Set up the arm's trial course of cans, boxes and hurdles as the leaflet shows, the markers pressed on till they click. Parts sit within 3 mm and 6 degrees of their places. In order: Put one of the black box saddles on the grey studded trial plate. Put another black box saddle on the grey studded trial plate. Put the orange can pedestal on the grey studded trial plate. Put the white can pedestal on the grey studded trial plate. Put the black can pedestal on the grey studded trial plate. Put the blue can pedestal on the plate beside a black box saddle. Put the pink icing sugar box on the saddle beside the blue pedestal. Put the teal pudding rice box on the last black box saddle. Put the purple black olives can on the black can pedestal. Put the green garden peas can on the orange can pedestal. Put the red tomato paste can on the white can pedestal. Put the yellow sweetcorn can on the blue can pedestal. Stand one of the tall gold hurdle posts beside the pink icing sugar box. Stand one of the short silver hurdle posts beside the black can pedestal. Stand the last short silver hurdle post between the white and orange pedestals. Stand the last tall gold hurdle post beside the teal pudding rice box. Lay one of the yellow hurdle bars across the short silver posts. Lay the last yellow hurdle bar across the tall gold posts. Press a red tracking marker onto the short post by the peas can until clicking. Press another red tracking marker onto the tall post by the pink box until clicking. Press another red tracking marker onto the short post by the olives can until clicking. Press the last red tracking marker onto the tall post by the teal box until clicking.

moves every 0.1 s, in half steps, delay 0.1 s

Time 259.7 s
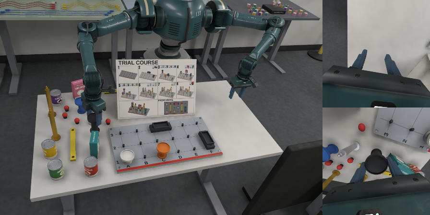C541 R460708458500600500573500431058e437641529 L635713531500600500405500470052e676629586

R597484515
R588498514
R569510511
R544524508
R523530504
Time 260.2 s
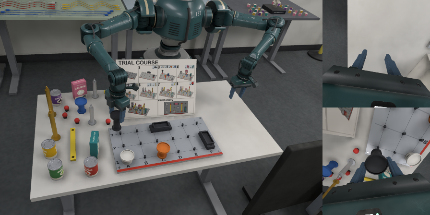C541 R482706462500600500573500431058e442642524 L635713531500600500405500470052e676629586

R510522503
hold
hold
hold
R497502499
R497506499
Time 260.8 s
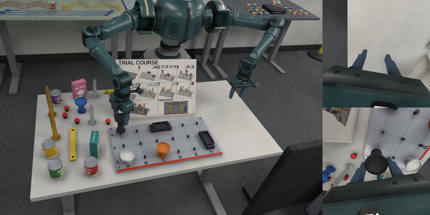C541 R484710462500600500573500431058e443643524 L635713531500600500405500470052e676629586

R500508500
R500508500
R500510500
R500510500
R500510500
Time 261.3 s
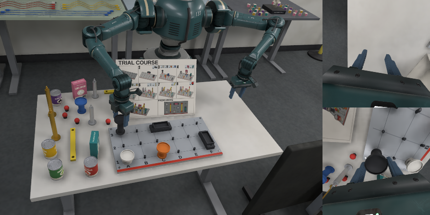C541 R484713462500600500573500431058e443644524 L635713531500600500405500470052e676629586

R500508500
R500508500
R500508500
R500510500
R500510500
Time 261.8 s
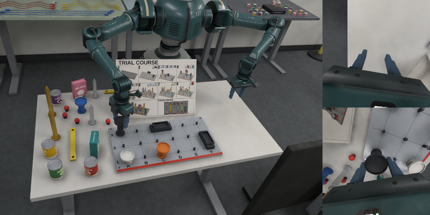C541 R484715462500600500573500431058e443645524 L635713531500600500405500470052e676629586

R500506500
R500502500
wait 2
R500502500500500500513
R500498500
R500480500
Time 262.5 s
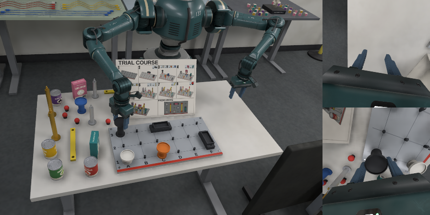C541 R484716462500600500573500431064e443645523 L635713531500600500405500470052e676629586

R498456501
R492444506
R479442513500500500508
R459452527
R439466542
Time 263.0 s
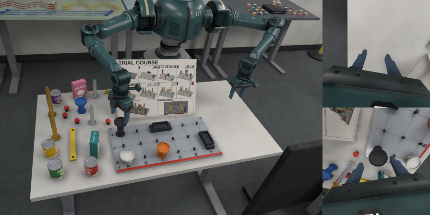C541 R481704464500600500573500431079e438641528 L635713531500600500405500470052e676629586

R426474552
R421480554
R417488556
R416496558
R416500558
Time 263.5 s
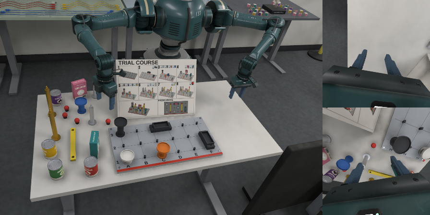C541 R460699478500600499573500431079e424638548 L635713531500600500405500470052e676629586

R416500558
R418500557
R421502554
R431512548500500500500
R444526538
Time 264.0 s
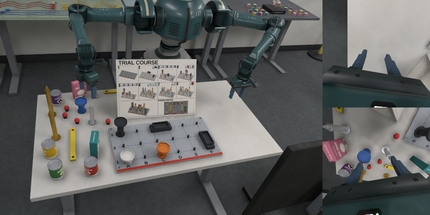C541 R438699493500600499573499431079e418634568 L635713531500600500405500470052e676629586

R463546526
R478560515
R488560507
R494546502
R498524501
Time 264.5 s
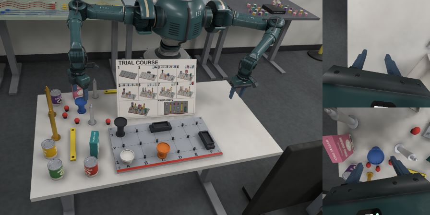C541 R430711499500600499573500431079e417633570 L635713531500600500405500470052e676629586

hold
R500500500
R500500500
R500504500
R500518500
R500534500
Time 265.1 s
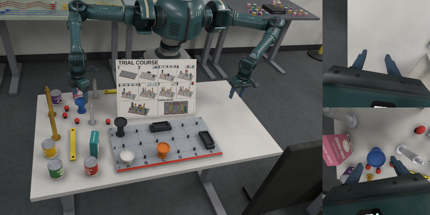C541 R430715499500600499573500431079e418634568 L635713531500600500405500470052e676629586

R500538500
R500534500500500500466
R501522502
R500510500
hold
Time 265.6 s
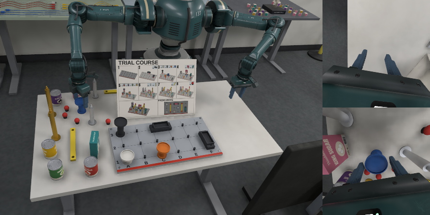C541 R430723499500600500573500431064e418634566 L635713531500600500405500470052e676629586

R500500500
hold
hold
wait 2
R500478500
R504452498
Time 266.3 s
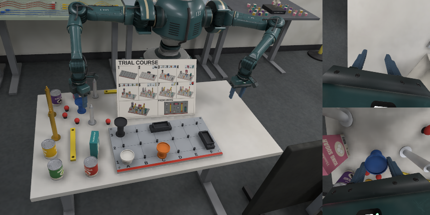C541 R430721499500600500573500431058e418634566 L635713531500600500405500470052e676629586

R511428495e494498522
R521412494e496502517
R530402490e498502512
R536400487
R540408488
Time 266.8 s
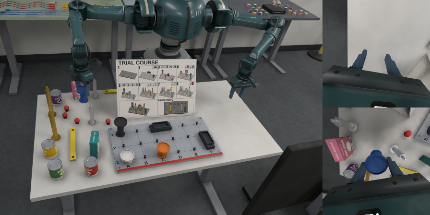C541 R436698497500600499573500431058e417634570 L635713531500600500405500470052e676628586

R546420486
R559448480
R576474473
R591492469
R601502467
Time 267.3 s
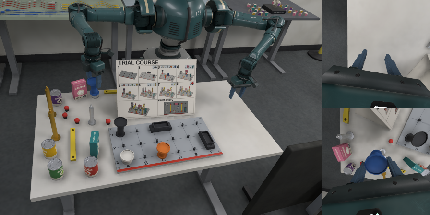C541 R452685492500600499573500431058e419634562 L635713531501600500405500470052e676628586

R603508467
R602512465
R605514466
R605514466e548504422
R603514467
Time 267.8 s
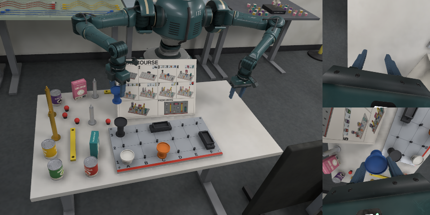C541 R483689482500600500573500431058e431637536 L635713531501600500405500470052e676628586

R602514465
R603518467
R603522467
R601526467
R599528468
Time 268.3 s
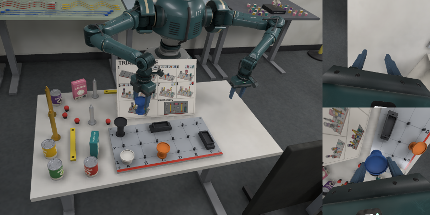C541 R511694472500600500573500431058e450640518 L635713531501600500405500470052e676628586

R599530468
R599530466e589512459
R600530465e597506463
R597532469e598512471
R584540472e589520481
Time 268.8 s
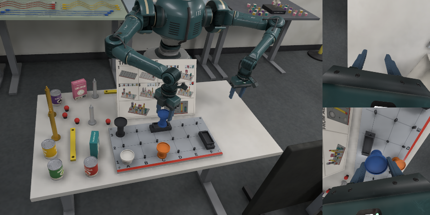C541 R538703464500600501573500431058e476644506 L635714531500600500405500470052e676629586

R564548478
R540550486
R517544493
R503526497
hold
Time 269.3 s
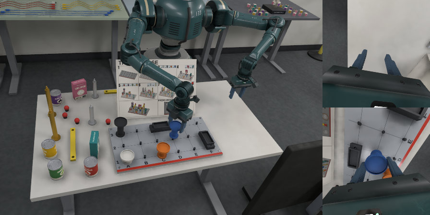C541 R548714460500600500573500431058e488649505 L635713531500600500405500470052e676628586

hold
R498500501
hold
R500504500
R499508498
R500510500
R500508500
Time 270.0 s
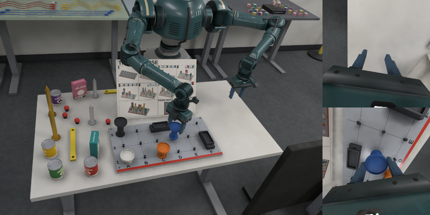C541 R547715460500600500573500431058e488650505 L635713531500600500405500470052e676628586

R500508500
R500510500
R500510500
R500508500
R500508500
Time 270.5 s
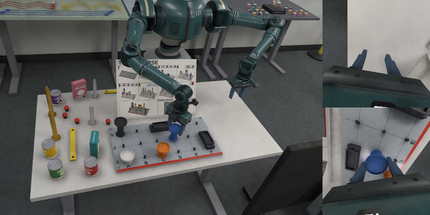C541 R547718460500600500573500431058e488651506 L635713531500600500405500470052e676628586

R500510500
R500510500
R500508500
R500504500
hold
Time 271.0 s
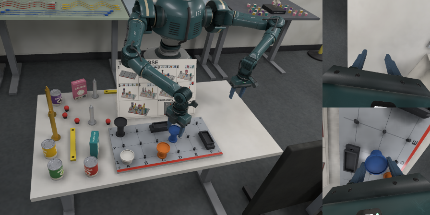C541 R547720460500600500573500431058e489652506 L635713531500600500405500470052e676628586

hold
R500502500500500500513
R500498500
R500478500
R496454502
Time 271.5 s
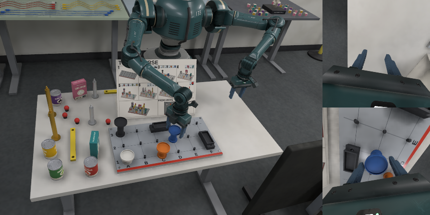C541 R547718460500600500573500431071e488651506 L635714531500600500405500470052e676628586

R488440507
R476440514501502497478
R452448526505502496500
R431456537507502495500
R419462544507504495500
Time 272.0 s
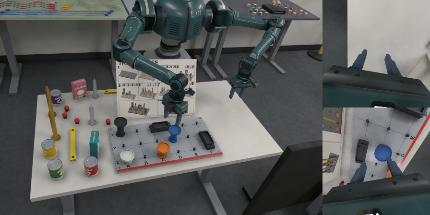C541 R537704466503600502572499430049e474645507 L635713531500600500405500470052e676628586

R416462547507504495500
R413462546507504495500
R413462546508502494500
R414462548508502493500
R414462548506504493500
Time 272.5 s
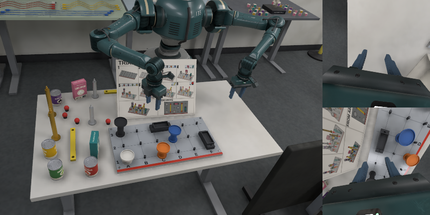C541 R517694477508599507570499428049e453642516 L635713531500600500405500470052e676628586

R414462548507504495500
R413462546508502494500
R413462546508502494500
R413464546508504494500
R414466548507504495500
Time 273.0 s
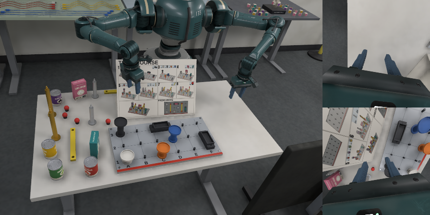C541 R491683491515598512567499426049e430637538 L635713531500600500405500470052e676628586

R412470549506502493500
R409482548506502493500
R409498548508504493500
R412516549508504494500
R411528547507504495500
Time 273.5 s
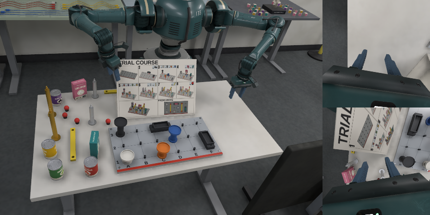C541 R469679503521596516565499424049e421635557 L635713531500600500405500470052e676628586

R413536546506504493500e482492578
R415538546506502493500e488494572
R415538546507502495500e492494566
R415538546505504496500
R415538546504504494500
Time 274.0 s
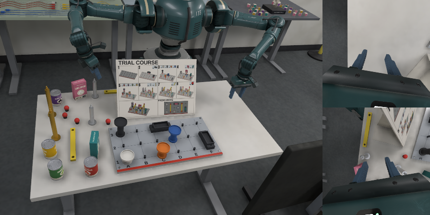C541 R446689516527594520563499422049e417632577 L635713531500600500405500470052e676628586

R415538546506502493500
R422540543505502496500
R431542537505502496500
R454540525504502498500
R475538512
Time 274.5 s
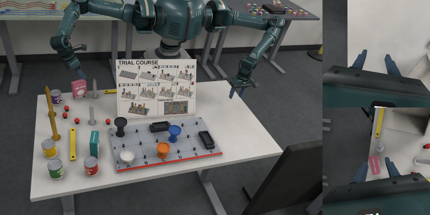C541 R424701527533591524561499420049e417630586 L635713531500600500405500470052e676628586

R492524506e499508498
R498508501500500500500
hold
hold
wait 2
R500514500
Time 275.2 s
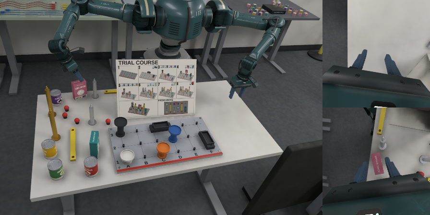C541 R423704528532592524560499420049e417631586 L635713531500600500405500470052e676628586

R500532500
R500548500
R501554502
R501548502
R500538500500500500466
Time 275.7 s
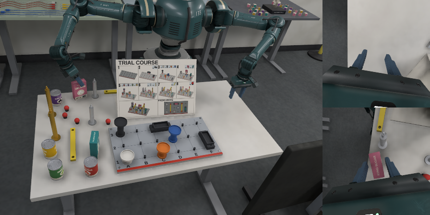C541 R423715528533591524560499420049e417632581 L635713531500600500405500470052e676628586

R500522500
R500508500
hold
hold
hold
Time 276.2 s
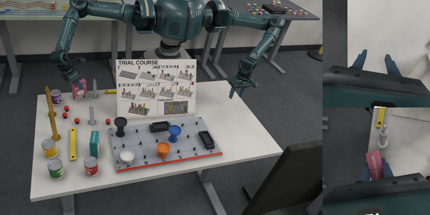C541 R423719528533591524561499420030e417632580 L635713531500600500405500470052e676628586

hold
R499480498500500500490
R502456495500500500490
R513440479500502500490
R523434460500504500500e500506494
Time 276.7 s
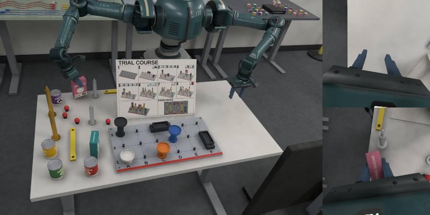C541 R424711526533591524560499420029e417631582 L635713531500600500405500470052e676628586

R531436440500504500500
R541438427500506500500
R548438426502506499500
R550436428500506500500
R552436431500506500500
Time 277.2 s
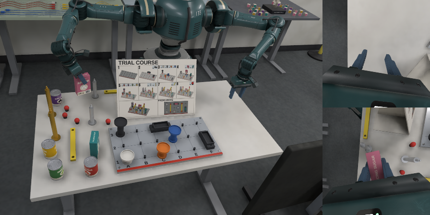C541 R435694508534591523556500417029e417634570 L635713531500600500405500470052e676628586

R554438432499506498500
R562448434499506498500
R568460433500508500500
R577476434500508500500
R582492436500508500500
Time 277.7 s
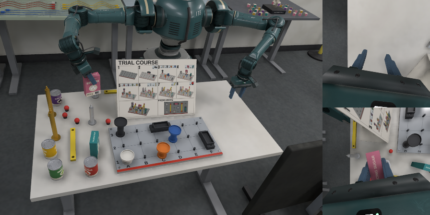C541 R453681490536591521550500414029e422636553 L635713531501600500405500470052e676628586

R588500440498510501500
R593504447498510501500e530502442
R597508456499508498500e530500447
R600512464499508498500e532502450
R603514471500510500500e533504454
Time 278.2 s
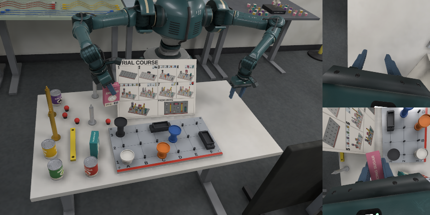C541 R478683476538591517543500410029e431637537 L635714531501600500405500470052e676628586

R604512479500510500500
R604512485500508500500
R605516492499508498500
R603524499499508498500
R600532507500508500500
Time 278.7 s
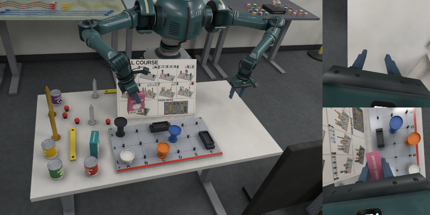C541 R507688473539591515535500406029e441639525 L635713531500600500405500470052e676628586

R597540510498508501500
R594544513497506499500
R585550517500506500500e537516474
R573550515500506500500e536516477
R548546511e524516486
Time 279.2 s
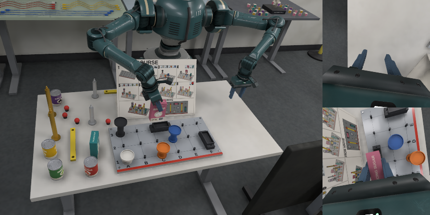C541 R531700476539591512529500404029e451643517 L635713531500600500405500470052e676628586

R522540506e516514491
R507524501
hold
hold
hold
hold
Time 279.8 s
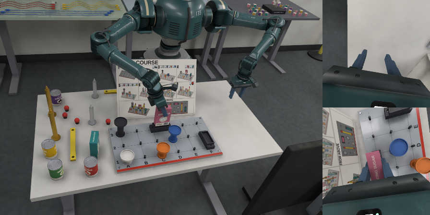C541 R534706477540591512529500404029e453646516 L635713531500600500405500470052e676628586

R498500501
R500504500
R500508500500502500500
R500508500
R500508500
R500508500
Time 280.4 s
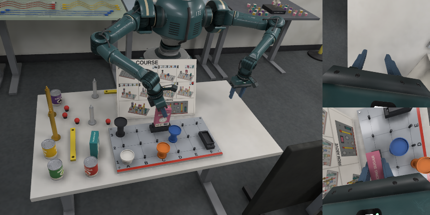C541 R534707477540591511528500404029e453646516 L635713531500600500405500470052e676628586

R500510500
R500510500
R500508500
R500508500
R500508500
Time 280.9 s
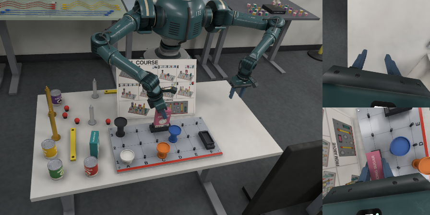C541 R534710477540591511528500404029e454647516 L635713531500600500405500470052e676628586

hold
R500502500
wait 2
R500502500500500500512
R500496500
R500478500
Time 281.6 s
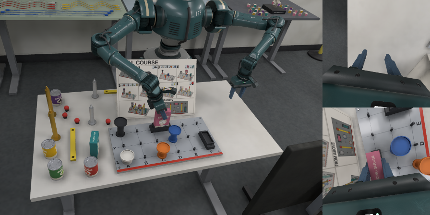C541 R534711477540591511528500404034e454648516 L635713531500600500405500470052e676628586

R499452498
R497434499500502500500
R494430496500506500508
R485446489500512500500
R474468483500518500500
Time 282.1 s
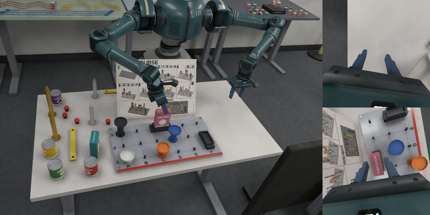C541 R533698477540591510526499403049e452643517 L635713531500600500405500470052e676628586

R462486475500526500500
R455494469500534500500
R450498467500536500500
R450500467500536500500
R447502465500538500500
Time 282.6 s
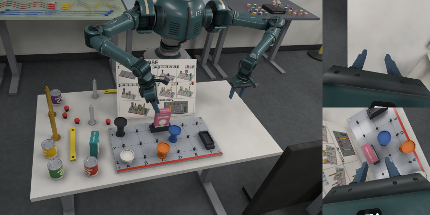C541 R523694470541591500501499400049e445641521 L635713531500600500405500470052e676628586

R447504465500538500500e479490517
R448504467500538500500
R450504467500536500500
R447506465500536500500
R447506465500538500500
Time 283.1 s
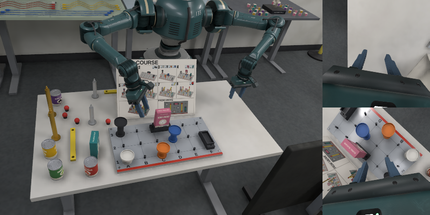C541 R507695459539591485463500407049e439639527 L635713531500600500405500470052e676628586

R446506468500538500500
R446506468500536500500
R445506466501536502500
R445504466500538500500
R445504466498538501500
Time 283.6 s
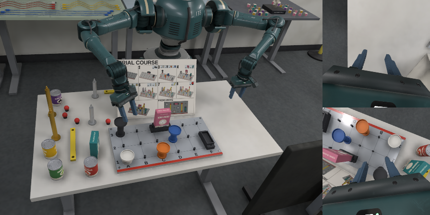C541 R493696450531591473433501426049e436640530 L635713531500600500405500470052e676628586

R446506468498536501500
R446506468500536500500
R446504468500538500500
R446504468500538500500
R446506468501538502500
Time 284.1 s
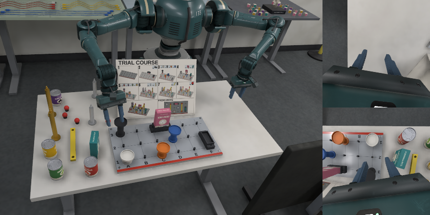C541 R478697442520591464412501453049e436640530 L635713531500600500405500470052e676628586

R446506468501536502500
R447506470498536501500e507492491
R450508473498534501500e509494490
R455512475500530500500
R469524482500522500500
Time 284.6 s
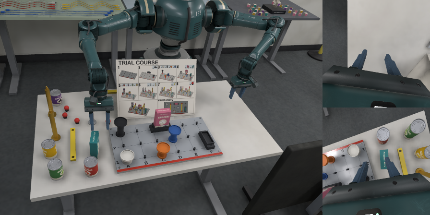C541 R463699434507591459401501485049e439640527 L635713531500600500405500470052e676628586

R480530489500514500500
R490522496
hold
hold
hold
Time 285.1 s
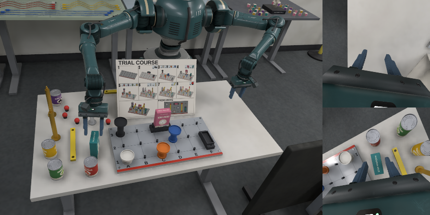C541 R459704432503591459400501494049e440641526 L635713531500600500405500470052e676628586

R500514500
R502530499
R502546499
R500554500
R498550501
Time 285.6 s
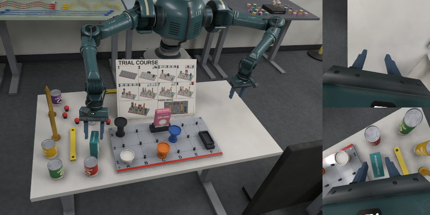C541 R460712432503591459400501494049e441643525 L635713531500600500405500470052e676628586

R500538500498500501466
R500520500
R500510500
hold
R500500500
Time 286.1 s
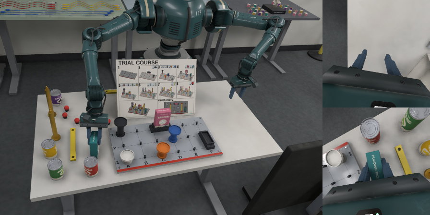C541 R460719432503591459400500494030e443646525 L635713531500600500405500470052e676628586

hold
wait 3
R503478501
R507456501
R526438505
R548436511500498500500
